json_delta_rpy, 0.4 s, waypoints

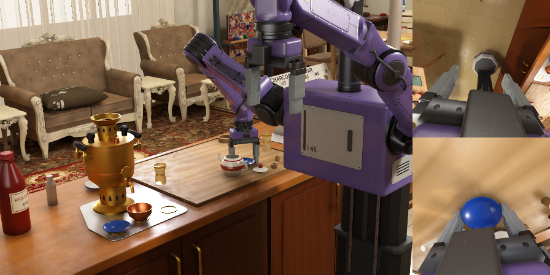R -95 -531 955, 0 0 -100, -88 48 0, 79. L 560 170 1409, 0 0 -100, 0 -100 0, 94. Base. Camera 1405 888 1684, -65 -70 -29, -73 69 -3

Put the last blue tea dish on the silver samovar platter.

{"right": {"position": {"x": -0.4, "y": 0.3, "z": 10.8}, "grip": 0.81}, "left": {"position": {"x": 0.0, "y": 0.1, "z": 0.0}}, "base": {"forward": -0.2, "left": 0.0, "turn_left": 0.0}}
